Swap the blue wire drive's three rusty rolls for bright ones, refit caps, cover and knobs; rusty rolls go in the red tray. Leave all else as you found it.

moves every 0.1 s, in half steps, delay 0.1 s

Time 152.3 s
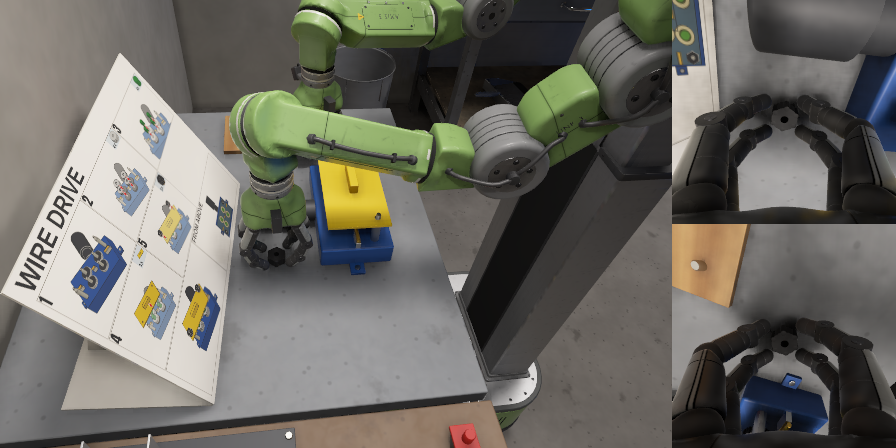C548 R496653446500600500585500553025t519479646i518520647m482520646r482480646e568591475 L482653376500600500598500521024t519520646i518480647m482480646r482521647e559598379

R502502501
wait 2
Rt500502500i500497500m500498500r500502500 Lt500498501i500503500m500502501r500497500
R502498501502498501500t500504500i500495500m500496500r500504500 Lt500496501i500505500m500504501r500494500
Rt500504500m500495500 L503498500500498500500t500495500i500505500m500504500
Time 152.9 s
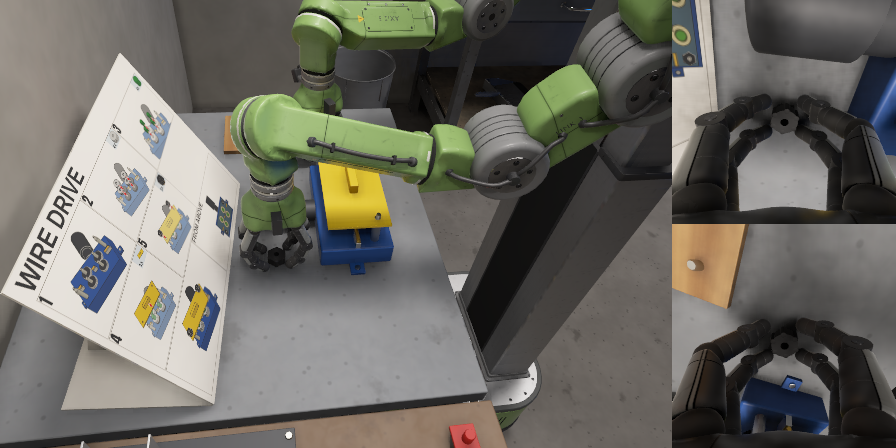C548 R496654446500600500585500553024t519480646i518520647m482520646r482480646e568591475 L482654377500600500598500521024t519520647i518480647m482480646r482520647e559598379

Rt500504500i500495500m500495500r500504500 Lt500494500i500505500m500506500r500494500
Rt500504500i500495500m500495500r500504500 Lt500494500i500505500m500506500r500494500
Rt500504500i500495500m500495500r500504500 Lt500494500i500505500m500505500r500494500
Rt500504500i500495500m500495500r500504500 Lt500494500i500505500m500506500r500494500
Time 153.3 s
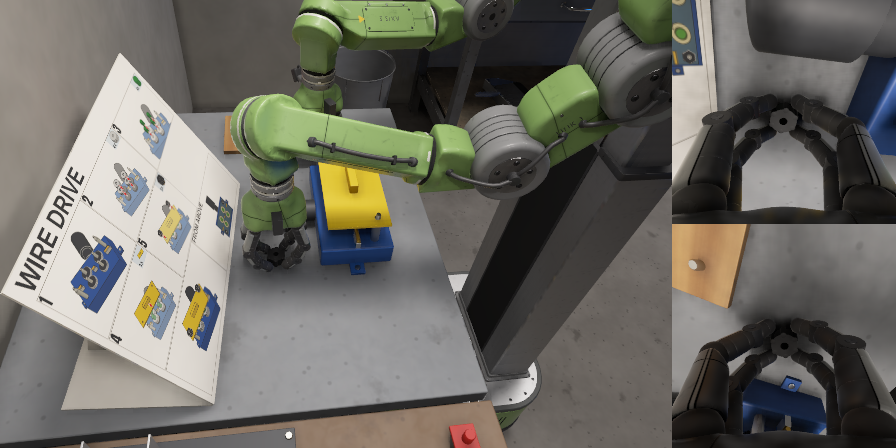C548 R496654446500600500584500554013t519485646i518514647m482514646r482485646e568591475 L483654376500600500598500522011t519513647i518486647m482486647r482513647e559598379

Rt500504500i500495500m500495500r500504500 Lt500494500i500506500m500506500r500493500
Rt500504500i500495500m500495500r500504500 Lt500494499i500506499m500501499r500493499
Rt500504500i500495500m500495500r500504500 Lt500500499i500506499
Rt500505500i500496500m500500499r500505500 L502500501t499495497i500508496m500509496r500492496
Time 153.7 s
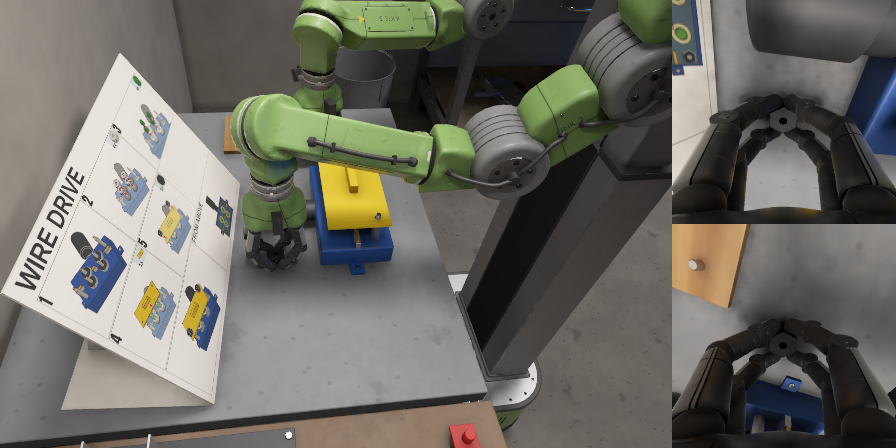C548 R496654446500600500584500554003t519490646i518508647m482509647r482489646e568591475 L483654376500600500598500522000t519507647i518491647m482490647r482507648e559598379

R503496500t500505500i500500499r500499500 L502496501t499489495i500514493m500518493r500487493
R503482500t500503499i500494498m500494498r500504498 L500478500m500518493
R503462500500502500500t500507496i500486493m500484494r500511495 L500456500499502502500t500489495
R503436500t500508495i500482492m500482493r500515494 L503426500r500487493
